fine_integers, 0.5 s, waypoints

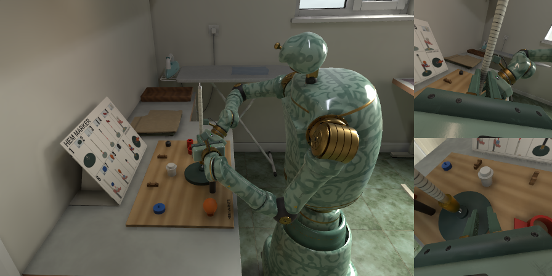R 511 -55 56, 60 49 -64, 64 -77 1, 20. L 493 3 186, 30 -95 1, -95 -30 -1, 13. Base. Camera 411 940 713, 6 -87 -49, -100 -5 -3
51133,-5548,5574,-24577,-8897,-11634,2000,49274,330,18587,14199,-10504,14360,1303,0,0,0

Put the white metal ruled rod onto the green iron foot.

51134,-5553,5575,-24577,-8898,-11634,2000,49425,268,17474,14158,-10423,14372,0,1,18,0
